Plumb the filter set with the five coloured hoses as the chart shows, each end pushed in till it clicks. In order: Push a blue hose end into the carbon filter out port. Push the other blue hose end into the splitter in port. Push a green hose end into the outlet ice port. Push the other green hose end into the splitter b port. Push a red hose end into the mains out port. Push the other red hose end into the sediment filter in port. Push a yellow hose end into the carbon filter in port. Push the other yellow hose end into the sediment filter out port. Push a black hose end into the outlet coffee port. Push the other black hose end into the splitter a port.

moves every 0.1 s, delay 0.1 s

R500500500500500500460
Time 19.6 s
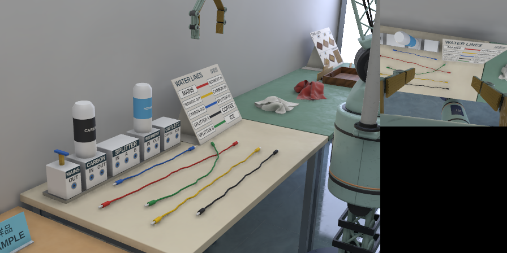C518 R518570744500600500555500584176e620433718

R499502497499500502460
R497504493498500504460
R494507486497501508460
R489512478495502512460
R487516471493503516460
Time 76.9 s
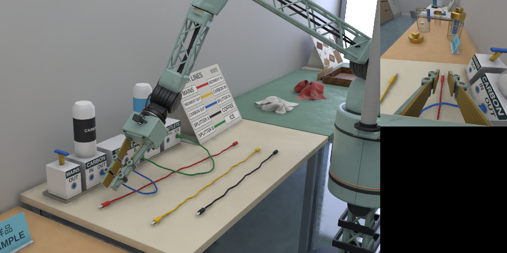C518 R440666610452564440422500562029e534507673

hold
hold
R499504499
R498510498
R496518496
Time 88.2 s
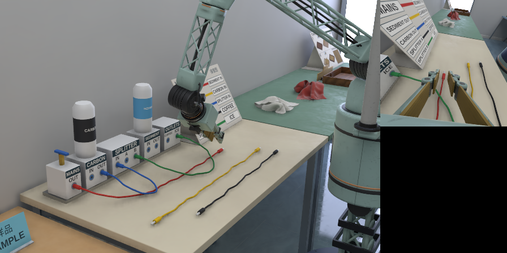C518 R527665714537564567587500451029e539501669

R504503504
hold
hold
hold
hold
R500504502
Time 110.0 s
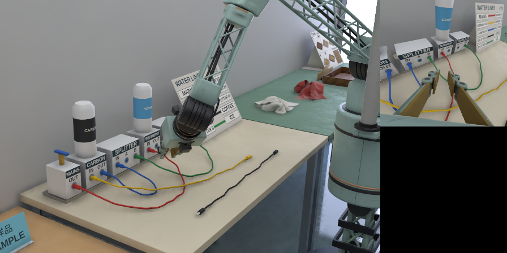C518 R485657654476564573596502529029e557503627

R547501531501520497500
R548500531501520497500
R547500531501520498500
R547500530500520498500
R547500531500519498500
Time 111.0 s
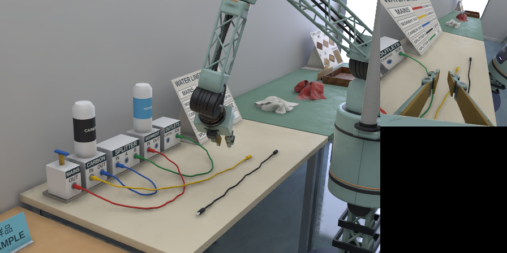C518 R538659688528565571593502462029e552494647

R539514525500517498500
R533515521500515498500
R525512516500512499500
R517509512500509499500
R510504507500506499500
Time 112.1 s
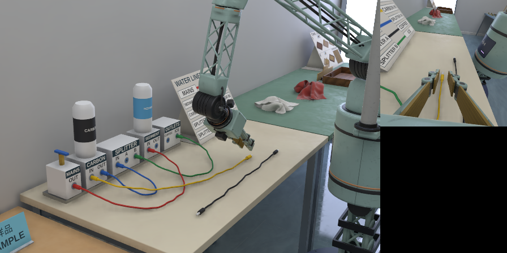C518 R555666699546564562580500440029e544498657

R502510504
R504518506499501500500
R505522507
R504521507
R502517505
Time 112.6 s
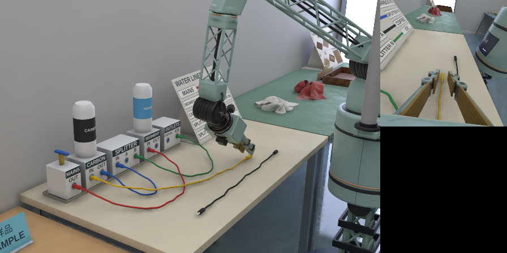C518 R556673702547564561580500439029e540503658

R501510503
R501505501
hold
hold
hold
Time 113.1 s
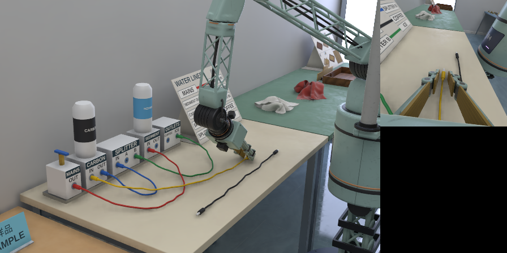C518 R557678703547564561580500439029e538508658

R500500500500500500471
hold
hold
hold
hold
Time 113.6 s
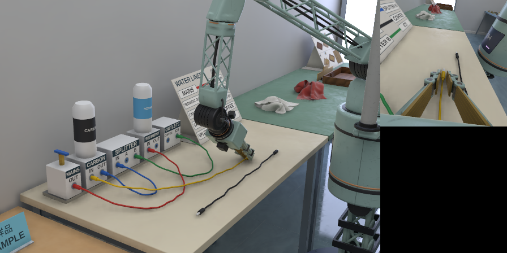C518 R557678703547564561580500439013e538508658

hold
hold
hold
R500495500500499500500
R499488500500497500500
R495479499500494500500
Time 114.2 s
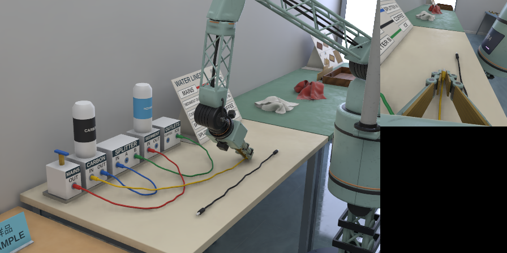C518 R557677703546564561580500440012e538507658

R490474498500490500500
R483471497501486500500
R477472496501482500500
R474477496502481500500
R472484496502481500500
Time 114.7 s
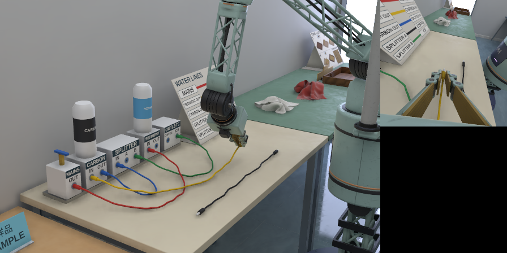C518 R547662701528565570593499464012e550492653

R471492496502481500500
R471498496501481501500
R472501495501481501500
R471501496501480501500
R471500496500480501500
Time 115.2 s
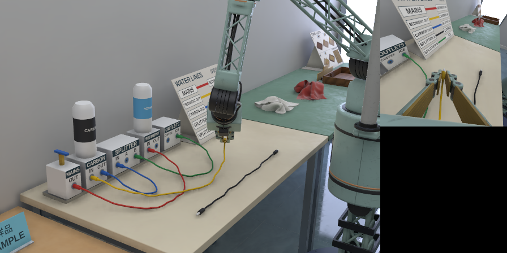C518 R534660699506564576600499493012e554491648

R471500496500480501500
R471500496500481502500
R471501496500481502500
R471501496500480501500
R471501496500480501500
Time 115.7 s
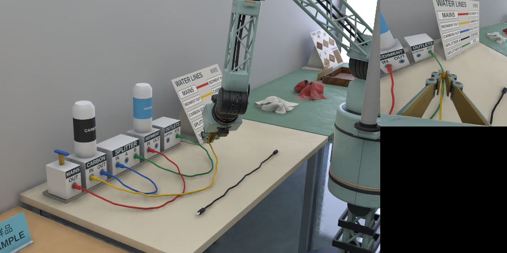C518 R518660697480564574596499526012e556490646

R471500496500481501500
R471501496499481501500
R471502497499480501500
R469503499499480501500
R466507501499480501500
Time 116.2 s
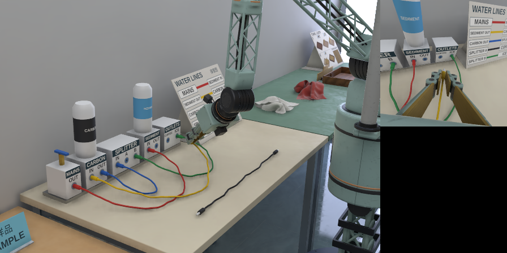C518 R502660695456564563582499558012e555489649

R464511504499481501500
R464514505499482501500
R467513506499484501500
R474510506499487501500
R482507505499490501500
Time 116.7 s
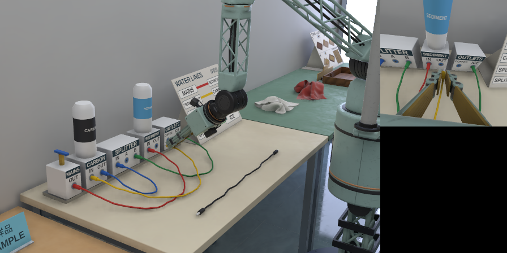C518 R484666697440564548561499579012e547493660

R490504503499494501500
R495503502
hold
hold
hold
R499500500500499500500
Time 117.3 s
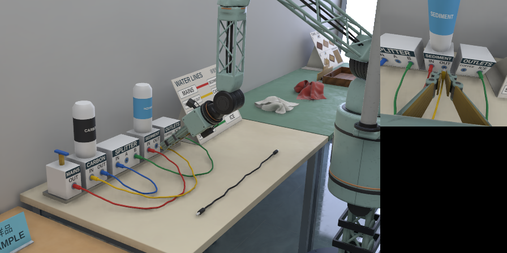C518 R480667699436564543556500583012e544495665

R497501501500498500500
R495501503500498500500
R494500504
R495499503
R496500503
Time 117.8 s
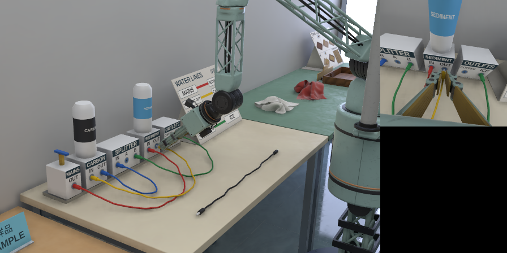C518 R478667700435564541554500584012e543495667

R495500503
R494500504
R493500504
R493500504
R493500504
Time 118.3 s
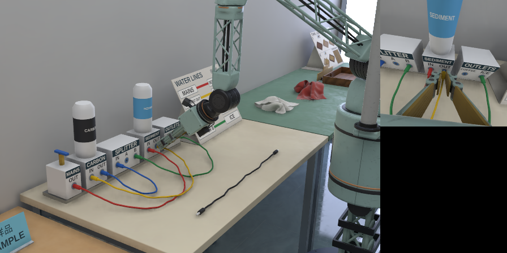C518 R476667701436565541554500584012e543495669

R491500505
R490500506
R489500506
hold
R493500503
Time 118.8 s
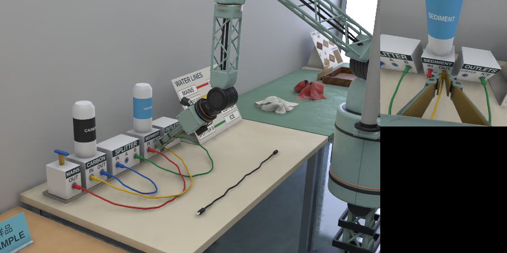C518 R475667702437566541554499584012e543494671

R495500502
R497500501
R498500500
R500500499
R501500499
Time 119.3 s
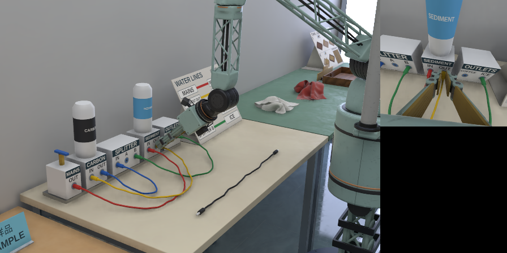C518 R475667702436565541554500584012e542495671

hold
hold
R500500500500500500516
R499500500
hold
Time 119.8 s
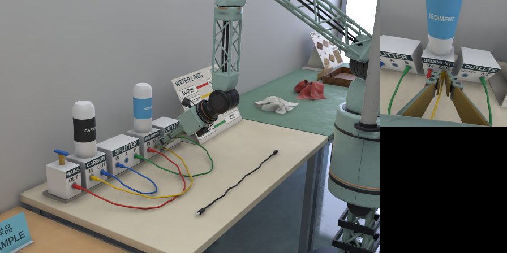C518 R475667702435564541554500584013e542496670

R500499500
R504495497
R510490494500501500500
R519484492500505500500
R528481491500510500500
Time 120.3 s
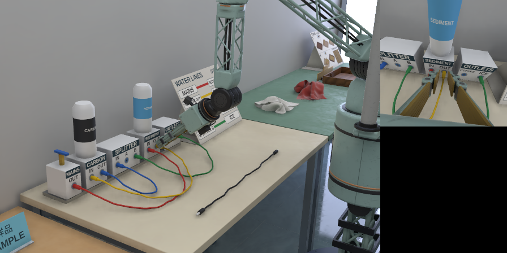C518 R478664700435564542555500584028e544494669

R537482493500514500500
R544486497501518499500
R546493503501520499500
R547498505501521499500
R547501507501522499500
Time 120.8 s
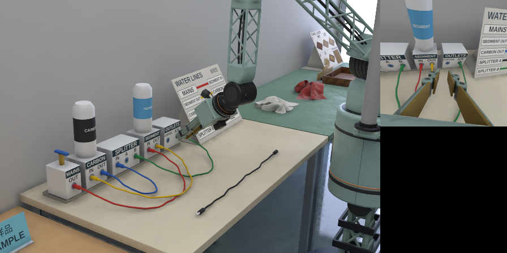C518 R499657699449564557575502566028e554486657

R548501508501522498500
R549501508501522498500
R548501508501522498500
R547501507501521498500
R548501508501521498500
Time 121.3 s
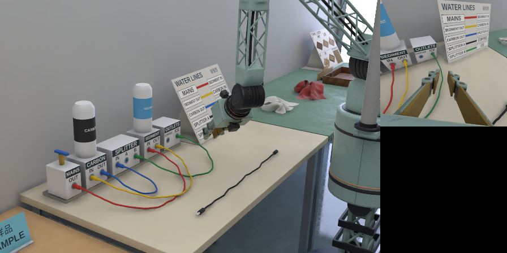C518 R527657703475564572595502532028e559485647

R548501509501522498500
R547501508500522498500
R547501508500522498500
R548501508500522498500
R547502508500521498500
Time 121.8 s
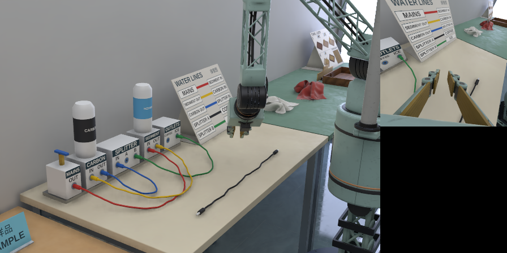C518 R550657707499564577600502499028e559485647

R547504509500521498500
R547509509500522498500
R544513508499522498500
R539515507499520498500
R533515507499517498500
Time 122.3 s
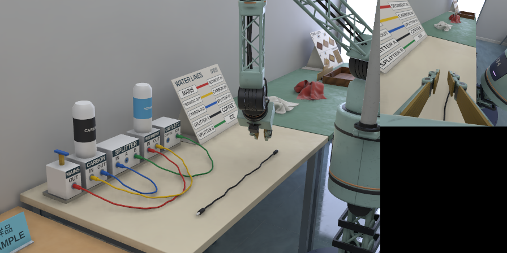C518 R576662712528564571592502462028e553490652

R525513505499514498500
R518509503499511499500
R510505501499507499500
R505503501
hold
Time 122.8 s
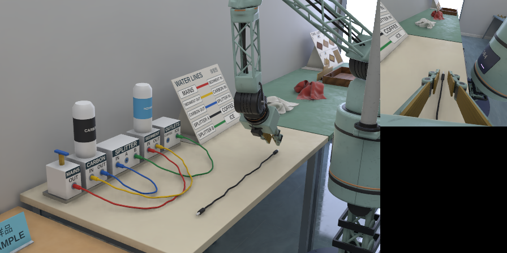C518 R584666713540564566586500448028e548494656

hold
hold
R501503502500501500500
R502506505
R504512508
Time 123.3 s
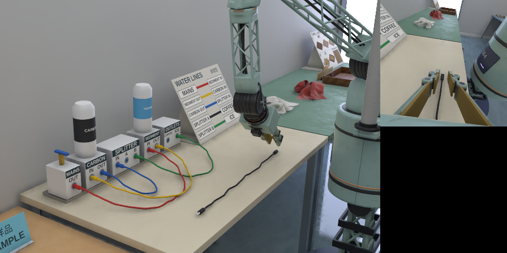C518 R585667714541564565585500447028e547494657

R505516509
R504518507
R503517505
R501514503499500501500
R501511501
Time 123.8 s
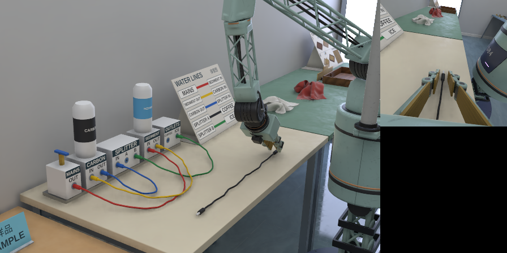C518 R587676718541564565585500447028e539505658

R500507500
hold
R500501500
R500500500500500500471
R500500500
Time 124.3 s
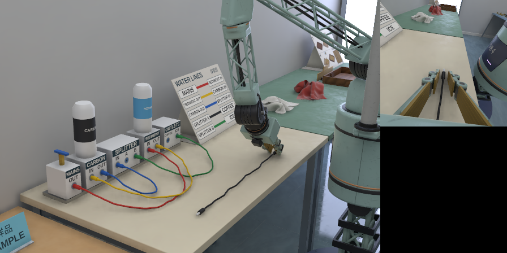C518 R587678718541564565585500447027e539507658

hold
hold
hold
hold
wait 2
R500495500
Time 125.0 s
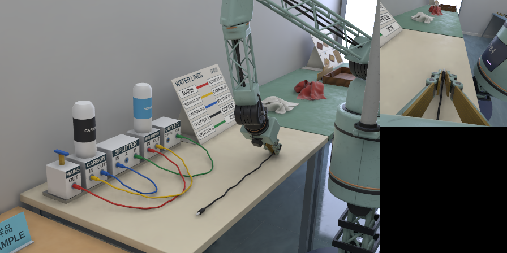C518 R587678718541564565585500447012e539507658

R498488500500498500500
R493479499500494500500
R486473498500489500500
R477471497501485500500
R469472497502482500500
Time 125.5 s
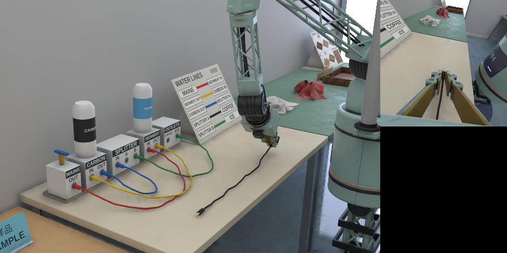C518 R581667717531566569591499459012e548494656

R463478496502481500500
R460485496502480500500
R459493496502480501500
R459498496502479501500
R460500495501479501500
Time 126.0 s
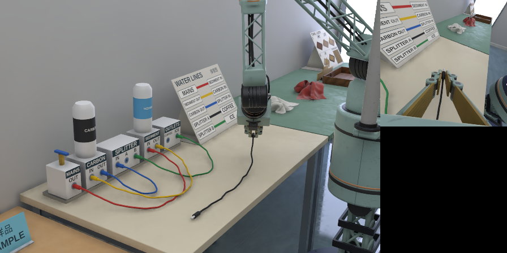C518 R560660715507565576600498492012e555487651

R459501495500479502500
R459500496500479502500
R459500496500479502500
R459500496500479502500
R460501496500479502500
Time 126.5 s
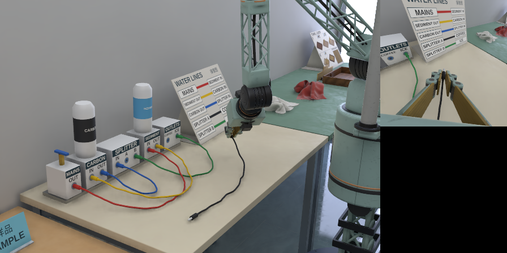C518 R541660713483565574597499524012e556487650

R460501496500479501500
R459500497500479501500
R458501498499479502500
R457503498499479502500
R454508500499479502500
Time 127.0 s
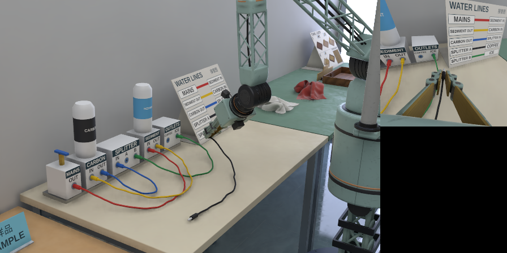C518 R517660712456565562581499559012e552487658

R452511503499480501500
R454513506499481501500
R460513506499483502500
R468511505499486502500
R477508504499489501500
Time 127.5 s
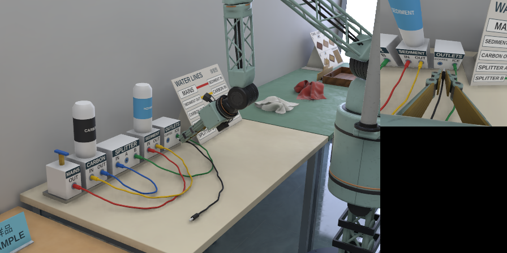C518 R494666714439564547560499580012e543494674

R488505503499493501500
R494503502
hold
hold
R500501500
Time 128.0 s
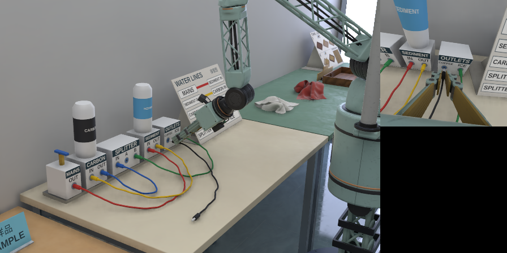C518 R491667715436564542555500583012e541495678

hold
hold
R499500500
R496500501
R495500503
R495500503
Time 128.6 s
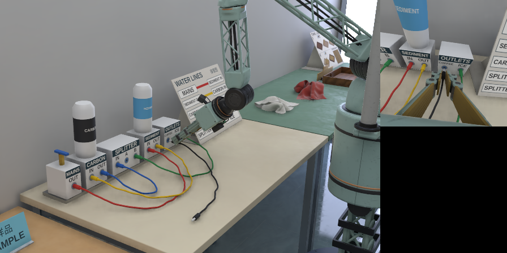C518 R490667715436564542555500583012e540495678

R496500503
R495500503
R495500503
R494500503
R493500504
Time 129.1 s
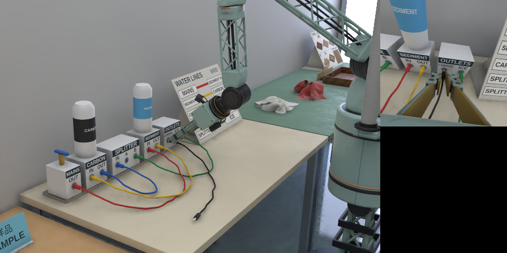C518 R488668717436564543555500583012e540495680

R493500505
R493500504500499501500
R492500505
R490500505
R489500506
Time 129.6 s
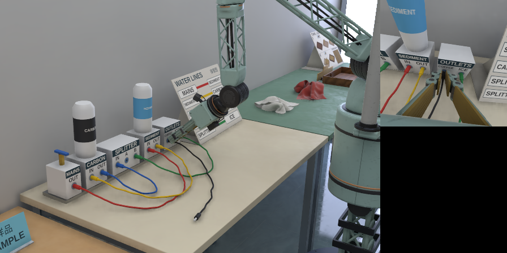C518 R487668718437565541555500584012e540494683

hold
R494500503
R496500501
R497500500
R499500499
